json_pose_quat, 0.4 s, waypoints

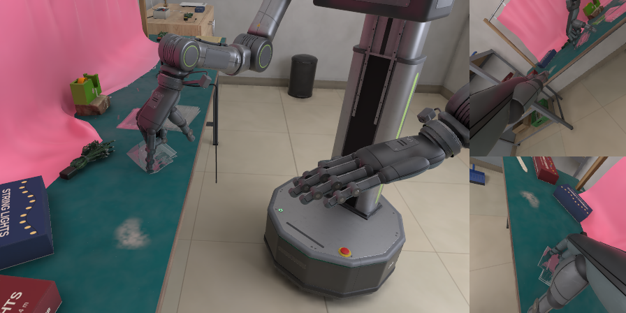R 728 -137 782, -25 -1 -97, 97 2 -25, 83, tips 18 -13 147, 18 124 148, 8 52 88, -12 48 78, -26 47 71. L 649 336 844, 23 -4 -97, -74 64 -20, 35, tips 66 -123 88, 32 -170 115, 6 -182 121, -21 -172 116, -47 -146 101. Camera 1132 518 1232, -59 -61 -52, -73 68 3
{"right": {"position": [0.728, -0.137, 0.782], "rotation": [0.086, -0.694, -0.709, 0.090], "gripper": 0.083, "thumb": [0.018, -0.013, 0.147], "index": [0.018, 0.124, 0.148], "middle": [0.008, 0.052, 0.088], "ring": [-0.012, 0.048, 0.078], "little": [-0.026, 0.047, 0.071]}, "left": {"position": [0.649, 0.336, 0.844], "rotation": [0.094, -0.419, 0.900, -0.067], "gripper": 0.035, "thumb": [0.066, -0.123, 0.088], "index": [0.032, -0.170, 0.115], "middle": [0.006, -0.182, 0.121], "ring": [-0.021, -0.172, 0.116], "little": [-0.047, -0.146, 0.101]}}

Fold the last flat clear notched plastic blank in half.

{"right": {"position": [0.728, -0.138, 0.800], "rotation": [0.085, -0.694, -0.709, 0.089], "little": [-0.025, 0.046, 0.071]}, "left": {"thumb": [0.067, -0.123, 0.088], "index": [0.032, -0.171, 0.115]}}
